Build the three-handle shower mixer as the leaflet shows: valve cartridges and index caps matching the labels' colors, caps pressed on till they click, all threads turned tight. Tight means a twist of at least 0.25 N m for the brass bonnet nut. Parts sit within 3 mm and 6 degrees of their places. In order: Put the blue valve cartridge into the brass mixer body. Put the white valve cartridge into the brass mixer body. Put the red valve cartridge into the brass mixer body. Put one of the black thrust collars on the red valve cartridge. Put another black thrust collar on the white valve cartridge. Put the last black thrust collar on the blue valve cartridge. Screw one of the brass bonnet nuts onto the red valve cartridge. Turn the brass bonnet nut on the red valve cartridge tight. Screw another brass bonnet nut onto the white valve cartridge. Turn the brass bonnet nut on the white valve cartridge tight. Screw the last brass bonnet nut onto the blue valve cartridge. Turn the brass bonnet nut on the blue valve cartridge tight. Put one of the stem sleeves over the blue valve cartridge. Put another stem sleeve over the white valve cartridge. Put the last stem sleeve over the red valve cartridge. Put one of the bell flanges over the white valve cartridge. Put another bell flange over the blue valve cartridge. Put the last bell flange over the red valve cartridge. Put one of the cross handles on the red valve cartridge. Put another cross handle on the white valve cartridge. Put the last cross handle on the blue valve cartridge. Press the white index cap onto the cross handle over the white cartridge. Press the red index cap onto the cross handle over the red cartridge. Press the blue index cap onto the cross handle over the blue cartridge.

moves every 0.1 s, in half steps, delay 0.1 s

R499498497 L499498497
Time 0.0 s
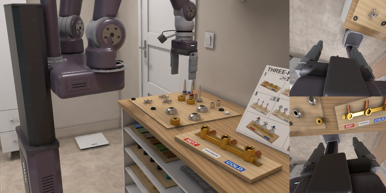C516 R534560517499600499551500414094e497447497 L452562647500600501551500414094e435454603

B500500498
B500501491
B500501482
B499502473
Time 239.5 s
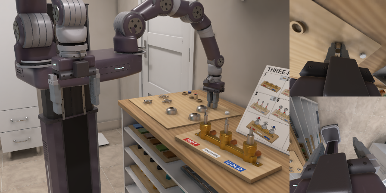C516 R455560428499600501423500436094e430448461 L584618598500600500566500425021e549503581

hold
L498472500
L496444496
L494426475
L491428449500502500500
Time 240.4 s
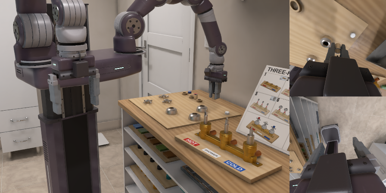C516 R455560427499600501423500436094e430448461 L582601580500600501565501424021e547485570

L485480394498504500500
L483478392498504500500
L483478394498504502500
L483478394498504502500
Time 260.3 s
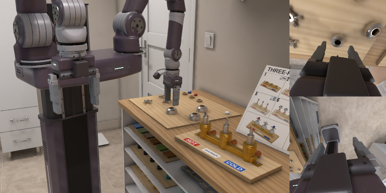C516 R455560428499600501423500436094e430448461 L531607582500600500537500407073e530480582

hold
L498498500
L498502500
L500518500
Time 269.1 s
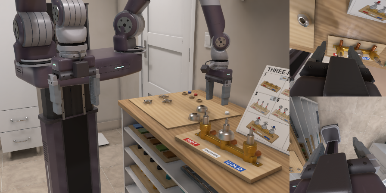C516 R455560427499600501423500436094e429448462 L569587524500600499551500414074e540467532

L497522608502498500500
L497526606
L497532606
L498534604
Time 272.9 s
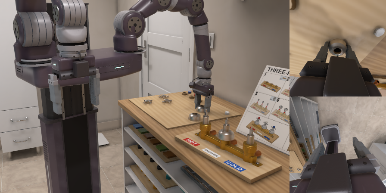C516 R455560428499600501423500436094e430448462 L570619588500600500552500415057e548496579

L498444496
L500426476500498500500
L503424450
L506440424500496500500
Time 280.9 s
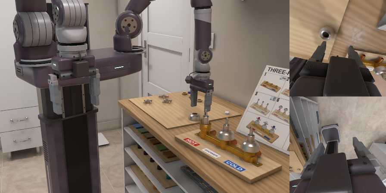C516 R455560427499600501423500436094e430448461 L558604551500600500554500416073e545478550

Re502500500 L488512543e484514535
L491508529
L494502516
hold
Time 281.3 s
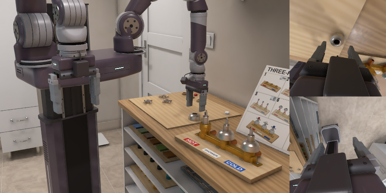C516 R455560428499600501423500436094e430448462 L556607560500600500553500415073e544481559

hold
hold
L498518500
L500538500
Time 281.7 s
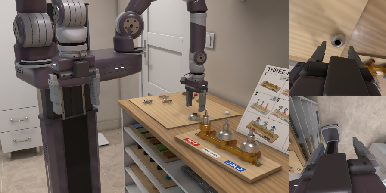C516 R455560427499600501423500436094e430448461 L556607561500600500553500415073e544481559

L500544500
L500540502
L498530502500500498500
Re502500500 L496520500e496522500
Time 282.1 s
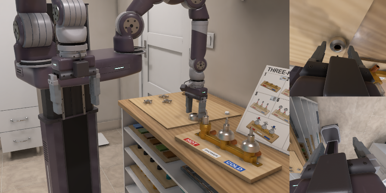C516 R455560427499600501423500436094e430448462 L556616561499600500553500415073e547490560

L496508500
hold
L498498500
L498498500500500500460
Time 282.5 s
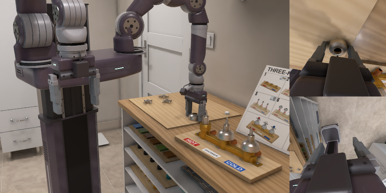C516 R455560428499600501423500436094e430448461 L556619561500600500553500415073e547493560

L498498500500500500460
L498498500500500500460
L498498500500500500490
L498498500500500500490
L498498500500500500490
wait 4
Re500498500 L498472500e476476496
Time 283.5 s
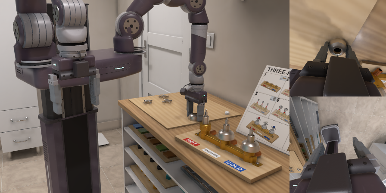C516 R455560427499600501423500436094e430448461 L556619561500600500553500415058e547493560

L498442496e459452490
L498420480500502500500e456434476
Re502500496 L496414457500504500500e466426460
L499424430500508500500
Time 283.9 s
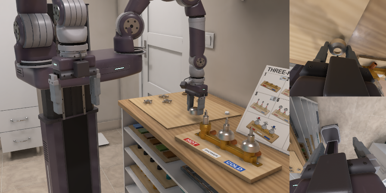C516 R455560428499600501423500436094e430448461 L556609559500600500552500415058e540484557

L499440409500510500500
L500448401500510500500
L498448401498510502500
L496448401498510502500
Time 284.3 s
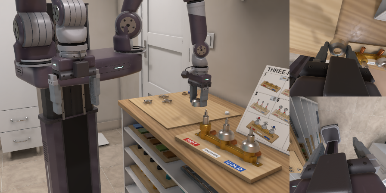C516 R455560427499600501423500436094e430448461 L556595542501600501547501412058e534472543

L498450401498510500500
L498460403498508500500
L499472409498508500500
L500486422498508502500
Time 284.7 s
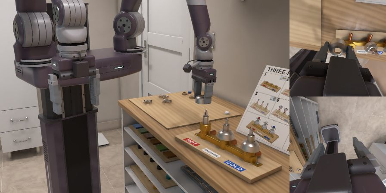C516 R455560427499600501423500436094e430448461 L555586521501600501541501409058e528465531

L499496434496506502500
L499500452496504500500
L497500468
L498498484
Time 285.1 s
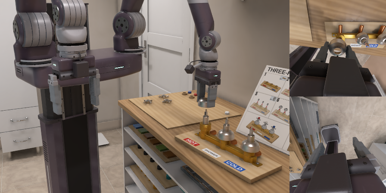C516 R455560427499600501423500436094e430448461 L555585507500600500536500407058e527466523

hold
hold
hold
L500506500
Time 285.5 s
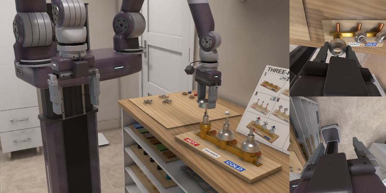C516 R455560427499600501423500436094e430448461 L555585504500600500536500407058e527466522

L502516500
L500526500
L500530502
L498526502
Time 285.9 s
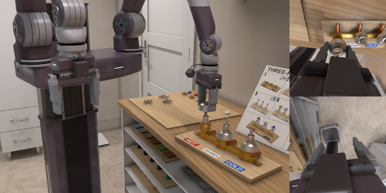C516 R455560427499600501423500436094e430448461 L556588504500600500536500407058e529469521

L496520502
L498516500
L498518502
L498526502
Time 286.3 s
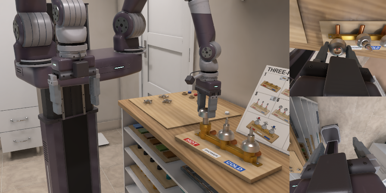C516 R455560427499600501423500436094e430448461 L556594504500600500536500407058e531473519

L498538502
L498540500
L498536502
L498526502
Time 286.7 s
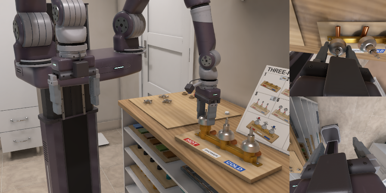C516 R455560427499600501423500436094e430448461 L556602504500600500536500407058e534480518

L498516502
L498506500
hold
hold
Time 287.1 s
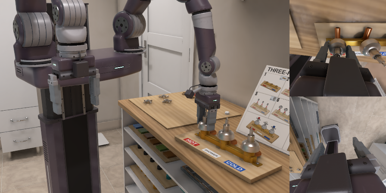C516 R455560427499600501423500436094e430448461 L556606504500600500536500407058e536483517

hold
L498502502500500500516
hold
hold
hold
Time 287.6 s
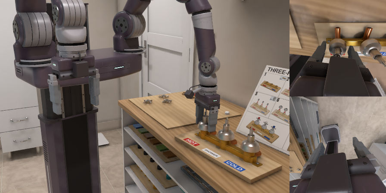C516 R455560427499600501423500436094e430448461 L556607504500600500536500407074e536484517

hold
hold
L498472500
L498442500
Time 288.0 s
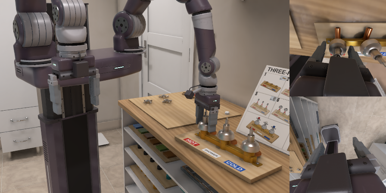C516 R455560427499600501423500436094e430448461 L556606505500600500536500407074e536484517

L498416502
L495406506502502500500
L485414531502504500500
L474434558500506500500
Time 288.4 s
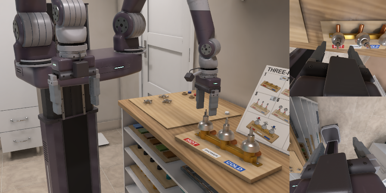C516 R455560427499600501423500436094e430448461 L555588505501600500535500406074e529471520

L464464581500508502500
L456488594502510502500
L454502602502510502500
L454506600502510500489
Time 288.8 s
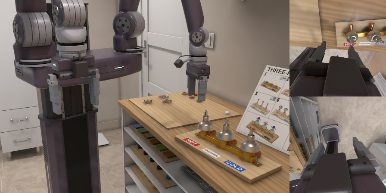C516 R455560427499600501423500436094e430448461 L547582523500600500529499404074e523461531

L454510600502512500500
L452514600502512500500
L452520598502510500500
L454524598502510500500e495514570
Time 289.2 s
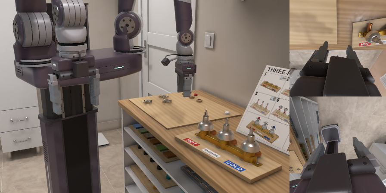C516 R455560427499600501423500436094e430448461 L538585544501600500522499402063e522460544

Re498502504 L454524598500510502500e482522575
L456522596500510502500e476522580
L458522596500512500500
L456524594500512500500
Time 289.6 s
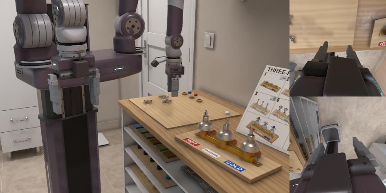C516 R455560427499600501423500436094e430448461 L529591565500600500514500401063e523464560

L460520597502510500500
L458520598502510500500
L458520600502510500500
L460522600504510500500
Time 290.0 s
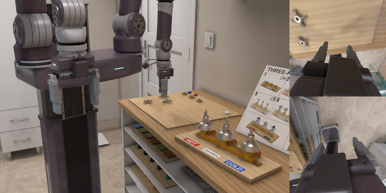C516 R455560427499600501423500436094e430448461 L519597585501600498506498400063e516470579

L460522600504510500500
L458522598504512502500
L459520592504510502500
L463518587502508500500
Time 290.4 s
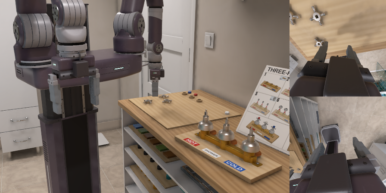C516 R455560428499600501423500436094e430448461 L511603605500600499498499400063e508476597

L469516573502508500500
L476514560
L483508545502504502500
L487504531502504500500
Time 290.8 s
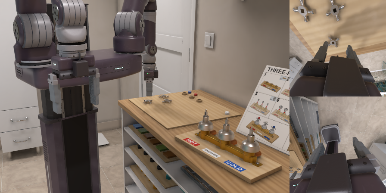C516 R455560428499600501423500436094e430448461 L505607619501600499494499400063e502480611

L494500518
L497498508
hold
hold
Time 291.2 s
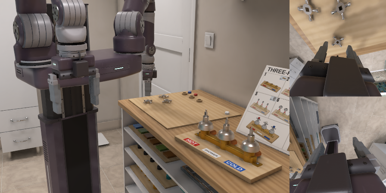C516 R455560428499600501423500436094e430448461 L503607622501600500492500400063e501481615

hold
hold
L500498498
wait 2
L498518498500494500500
L498538498500488500500
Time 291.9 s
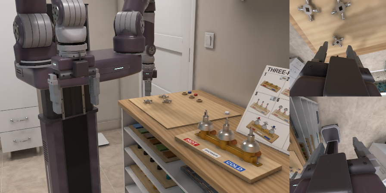C516 R455560428499600500423500436094e430448461 L504607622501600500492500400063e501481614

L498544498500488500500
L500538498502492500500
L500530498
L498520498
